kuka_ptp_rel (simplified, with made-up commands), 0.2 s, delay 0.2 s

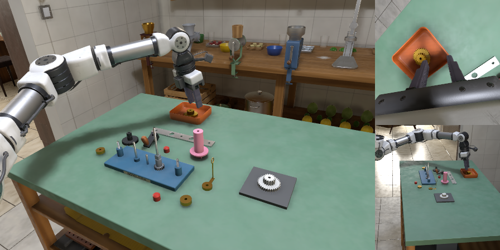R joints -20 104 89 71 81 83 -14, 870 -203 80, 19 -14 -97, -61 -79 -1, 39. Torso joints 567. Base. Camera 51 -495 458, 82 33 -47, 34 -94 -6

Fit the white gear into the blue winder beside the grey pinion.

PTP_REL {A1 2.45, A2 0.61, A3 -0.14, A4 2.65, A5 -1.58, A6 1.28, A7 2.01}
